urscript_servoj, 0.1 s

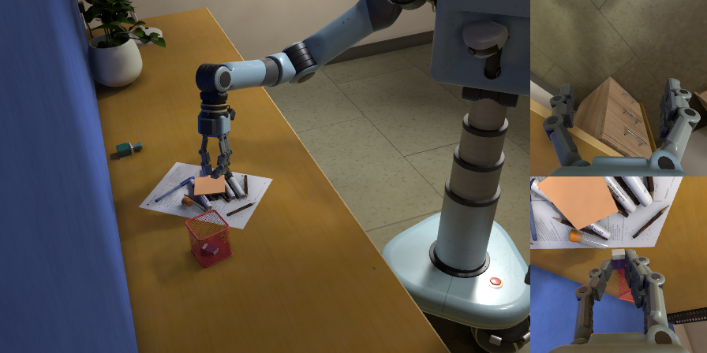R joints 34 47 75 52 -89 -19, 560 -553 106, 36 10 -93, -17 98 4, 17. L joints 53 0 63 0 -115 0, 613 241 83, -5 0 -100, 0 100 0, 104. Torso joints 370. Camera 1462 111 914, -69 -40 -60, -45 89 -7
servoj([0.5953, 0.8271, 1.3110, 0.9109, -1.5605, -0.3386]) # right
rq_move(214) # right
servoj([0.9323, 0.0001, 1.1000, 0.0018, -2.0060, -0.0001]) # left
rq_move(0) # left
set_torso([0.370])

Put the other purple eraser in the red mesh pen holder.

servoj([0.7358, 0.6713, 1.2399, 0.6690, -1.5732, -0.2192]) # right
rq_move(254) # right
servoj([0.9323, 0.0005, 1.1002, 0.0030, -2.0066, 0.0001]) # left
